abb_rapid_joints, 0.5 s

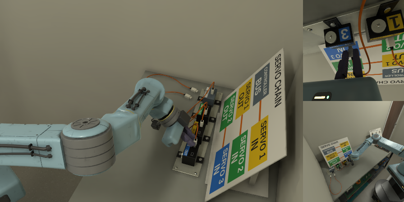R joints 59 78 68 96 -154 92 83, 634 -320 70, 34 -63 -70, 88 47 1, 12. Torso joints 541. Camera 96 -732 855, 49 54 -69, 74 -68 -1
MoveAbsJ [59.5,77.9,67.7,96.0,-153.9,91.6,82.8], vmax, fine, tool0;
g_MoveTo 11.9;
Set_torso [541.4];

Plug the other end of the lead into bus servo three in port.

MoveAbsJ [58.1,76.3,63.9,95.6,-151.2,87.8,86.5], vmax, fine, tool0;
g_MoveTo 0.0;
